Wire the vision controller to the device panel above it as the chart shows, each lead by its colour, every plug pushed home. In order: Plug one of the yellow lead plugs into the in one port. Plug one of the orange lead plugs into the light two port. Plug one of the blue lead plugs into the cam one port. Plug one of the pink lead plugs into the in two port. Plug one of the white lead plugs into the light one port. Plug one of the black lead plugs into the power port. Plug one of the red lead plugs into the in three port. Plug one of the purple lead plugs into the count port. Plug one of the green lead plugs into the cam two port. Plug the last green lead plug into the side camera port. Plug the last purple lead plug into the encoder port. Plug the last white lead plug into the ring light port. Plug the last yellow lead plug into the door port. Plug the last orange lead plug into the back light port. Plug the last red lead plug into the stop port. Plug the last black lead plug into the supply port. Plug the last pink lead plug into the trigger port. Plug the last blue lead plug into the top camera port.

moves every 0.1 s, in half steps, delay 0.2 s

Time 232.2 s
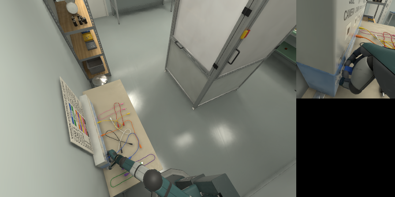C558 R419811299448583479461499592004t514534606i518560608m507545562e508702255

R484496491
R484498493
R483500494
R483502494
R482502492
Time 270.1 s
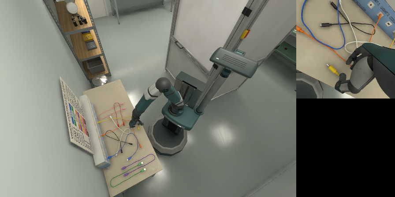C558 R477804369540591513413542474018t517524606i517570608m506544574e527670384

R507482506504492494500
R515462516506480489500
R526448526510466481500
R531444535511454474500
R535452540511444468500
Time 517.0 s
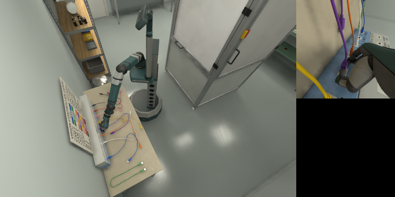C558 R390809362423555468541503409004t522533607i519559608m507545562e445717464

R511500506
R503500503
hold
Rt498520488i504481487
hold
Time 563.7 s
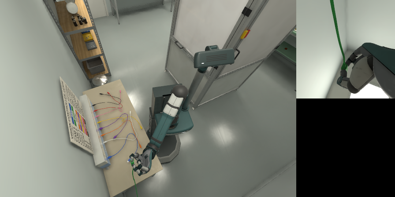C558 R485656271439421506537464415005t518533606i518559608m506545563e547661361

R505482507495510509500
R502490506496506506500
hold
R500500500
hold
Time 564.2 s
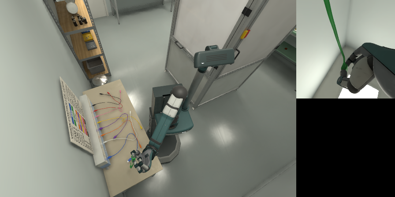C558 R486652273445417514534462414005t518533606i518559608m506545563e546661360

hold
hold
hold
B498500501
B491500502
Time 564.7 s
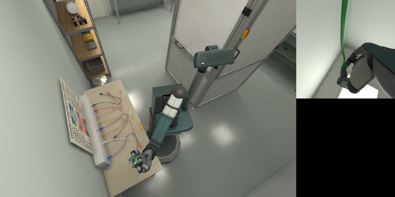C558 R486652273445417514534462414005t518533606i518559608m506545563e546661360

B483500504
B475500506
B468500508
Ri503486491 B461500510
B454499512
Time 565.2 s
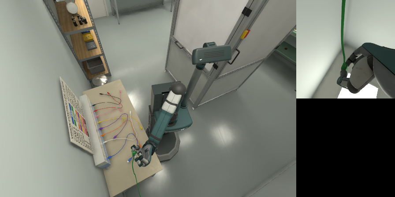C558 R486652282445417513536463414005t518533606i518559608m506545563e545661370

B448499513
B443499512
B439499513
B435499515
B432499516
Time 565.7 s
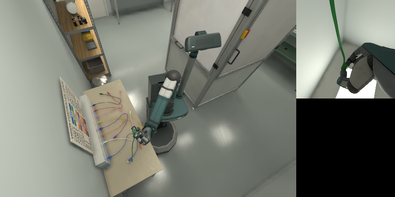C558 R485652307445417511540463416005t518533606i518559608m506545563e540661398

B429499516
B428499517
B427499517
B427499517
B429499517
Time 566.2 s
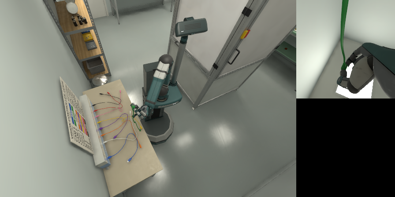C558 R482652341444417507545462419005t518533606i518559608m506545563e530661434

B432499517
B435499516
B438499514
B443499513
B448499512
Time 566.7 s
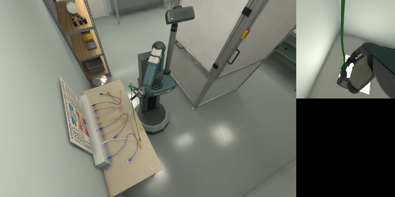C558 R477652373444417504550462422005t518533606i518559608m506545563e520661469

B454499510
B461500508
B467500507
B475500506
B483500505
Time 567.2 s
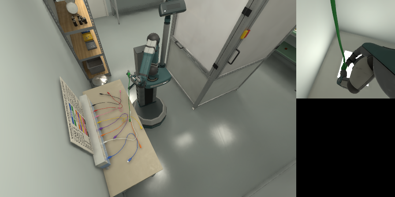C558 R472652393444417502552462424005t518533606i518559608m506545563e511661491

B490500503
B497500500
B500500493
B501500483
B500500473
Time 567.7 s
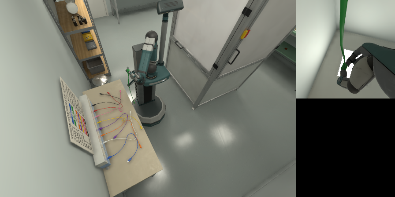C558 R471652397444417502553463424005t518533606i518559608m506545563e510661495

B500500464
R498500501 B500500456
B500500448
B500500440
B500500434
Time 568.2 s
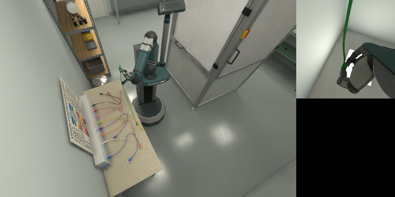C558 R454652404444417510541462417005t518533606i518559608m506545563e507661495

R498500501 B500500429
B500500424
B500500421
B500500419
B500500418
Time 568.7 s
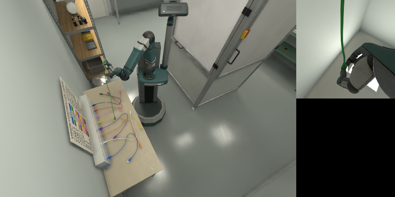C558 R426652421449418524517462409005t518533606i518559608m506545563e502661495

B500500417
B500500419
B500500420
B500500424
B500500429
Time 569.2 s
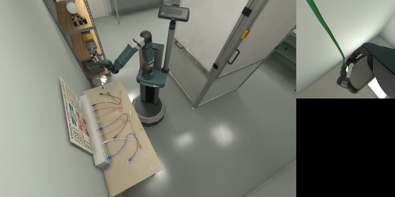C558 R403652449459418539489462408005t518533606i518559608m506545563e497661497

B500500434
B500500440
B500500448
R500498500 B500500456
B500500464
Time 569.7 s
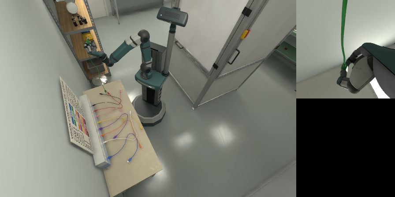C558 R390652475469418547468462413005t518533606i518559608m506545563e493661499

R500500500 B500500473
B500500482
R501500497
hold
hold
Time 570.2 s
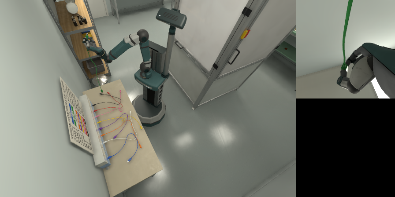C558 R387652485473417550460462416005t518533606i518559608m506545563e492661500

hold
hold
hold
hold
hold
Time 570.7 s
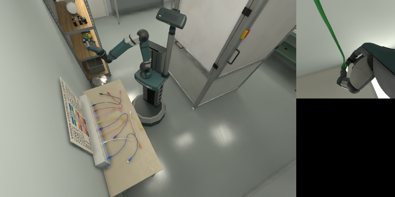C558 R387652485473417550460462416005t518533606i518559608m506545563e492661500

hold
hold
hold
hold
hold
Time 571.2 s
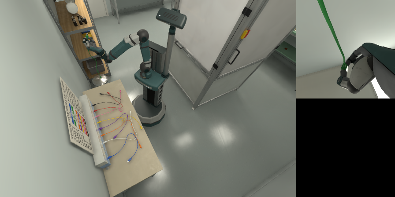C558 R387652485473417550460462416005t518533606i518559608m506545563e492661500

hold
hold
Rt499511495i503485490
hold
hold
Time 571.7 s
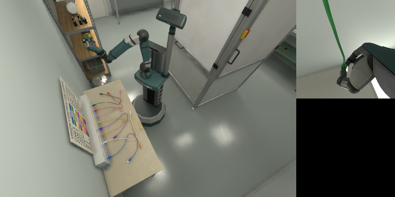C558 R387652485473417550460462416005t518533606i519559608m506545563e492661500

hold
hold
hold
hold
hold
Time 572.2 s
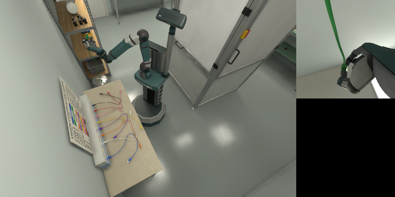C558 R387652485473417550460462416004t517533606i519559608m506545563e492661500

hold
hold
hold
hold
hold
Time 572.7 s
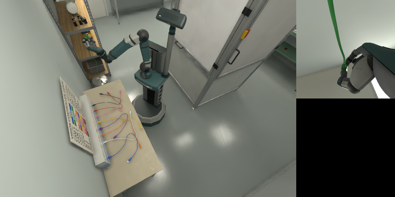C558 R387652485473417550460462416004t517533606i519559608m506545563e492661500

hold
hold
hold
Rt502511495
hold
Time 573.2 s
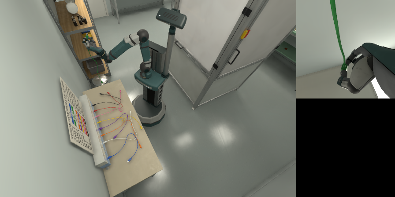C558 R387652485473417550460462416004t517533606i519559608m506545563e492661500

hold
hold
hold
hold
hold
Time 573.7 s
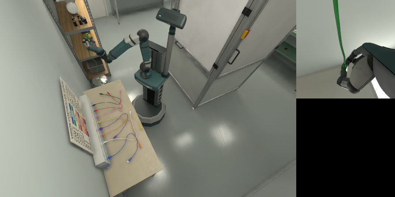C558 R387652485473417550460462416004t518533606i519559608m506545563e492661500

hold
hold
hold
hold
hold
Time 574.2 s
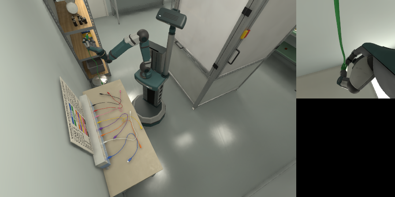C558 R387652485473417550460462416004t518533607i519559608m506545563e492661500

hold
hold
hold
hold
hold
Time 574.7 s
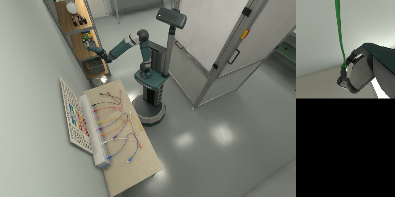C558 R387652485473417550460462416005t518533607i519559608m506545563e492661500

hold
hold
hold
hold
hold
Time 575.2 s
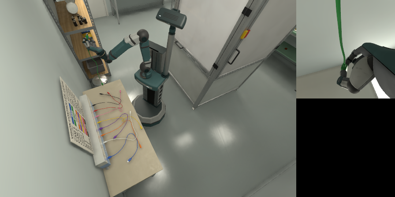C558 R387652485473417550460462416005t518533607i519559608m506545563e492661500

hold
hold
hold
R497500488501496497500
R496500474500494496500
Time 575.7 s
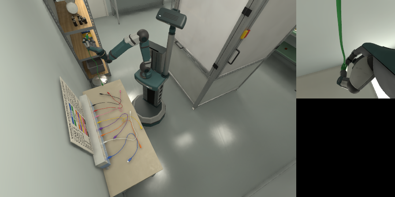C558 R387652485473417550460462416005t518533607i519559608m506545563e492661500

R496500458502490495500
R494502447501488493500
R494502436503484492500
R496502424504482490500
R503502417504482490500
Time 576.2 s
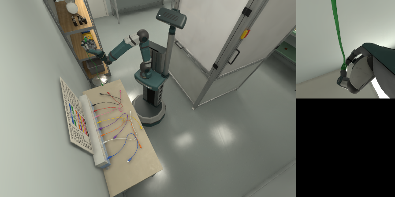C558 R385652473464419545467466412005t518533607i519559608m506545563e491661500

R510502416504480490500
R518502415506480489500
R526502414506480489500
R534502418506480489500
R538502418506478489500
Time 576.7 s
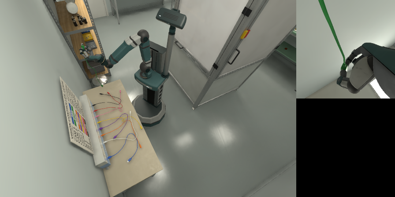C558 R388653452449421534480472406005t518533607i519559608m506545563e493661499

R541500419507478491500
R543500418507480491500
R543502418508480493500
R543502418508478493500
R543502418508480493500
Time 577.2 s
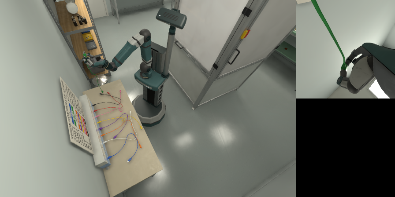C558 R397654431437424519496479402005t519533607i519559608m506545563e496661501

R543500418508480493500
R543500418508480493500
R543502418508480493500
R544502420509482494500
R544500420509482494500
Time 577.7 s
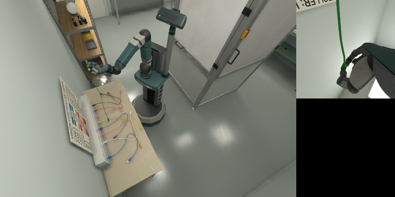C558 R407654409430428502513485402005t519533607i519559608m506545563e495661501

R544502420509482494500
R543502418509482494500
R543502418509484496500
R544500420509484496500
R544500420509484496500
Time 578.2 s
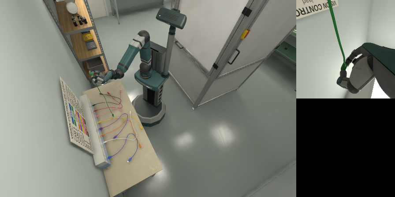C558 R417655388428432486527491404005t519533607i519559608m506545563e493661496

R542500421509484496500
R542502421509486496500
R542502421509486496500t502512494i502486491
R542500423509486496500
R544500422509486496500
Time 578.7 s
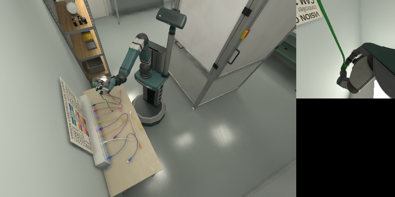C558 R427655367428437472539497408005t519532607i518559608m506545563e490662487

R544502422509488496500
R545502424509488496500
R549500429507488497500
R554500431508488499500
R558500434510488498500
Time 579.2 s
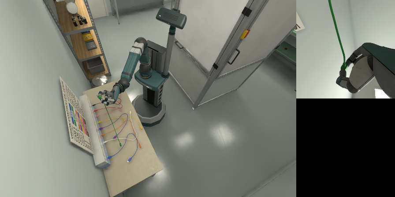C558 R438656347430442459549502413005t520532607i518559608m506545563e488664477

R560502435510488498500
R564502438507488497500
R564502440507488497500
R560506446508488499500
R555512454508490499500
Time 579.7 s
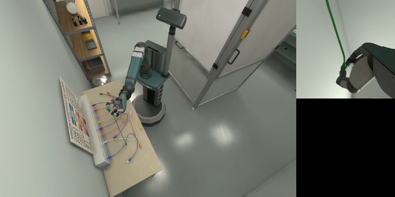C558 R454657329434447447558508419005t520532607i518559608m506545563e489668467

R545520463506492500500
R535528469504494500500
R526534479502496499500
R517534489502496499500t499512494
R507534495
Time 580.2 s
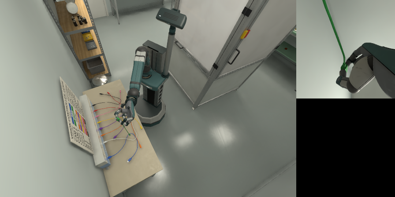C558 R464663319437450440564512424005t520532607i518559608m506545563e491671461

R502530499
R500522500
R500514500
R500508500
hold
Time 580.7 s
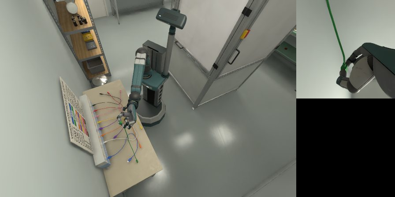C558 R465670319438450439564512424005t519532607i518559608m506545563e491672459

R500502500
hold
R498502501
R498502501
hold
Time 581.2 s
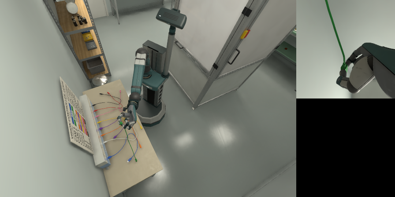C558 R465671319438450439564512424005t519532607i518559608m506545563e491672459

R501502502
hold
R500502500
hold
R498502501
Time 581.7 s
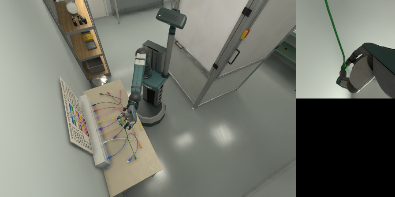C558 R465671319438450439564512424005t519532607i518559608m506545563e491672459

R498502501
R498502501
R501504502500500500500
R502506506
R506512515
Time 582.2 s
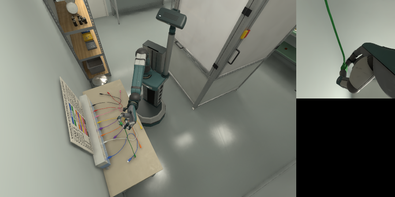C558 R465672319438450439564512424005t519532607i518559608m506545563e491672459

R510520526500498500500
R515528537501498497500
R519536548501498497500
R524544559501496497500
R525548563503496497500
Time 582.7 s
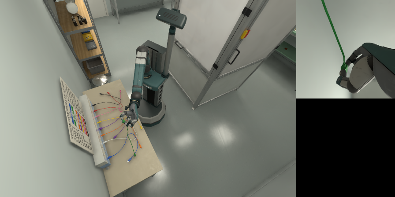C558 R468679327438451438566512425005t519532607i518559608m506545563e492669465

R514532542
hold
R498502501
hold
hold
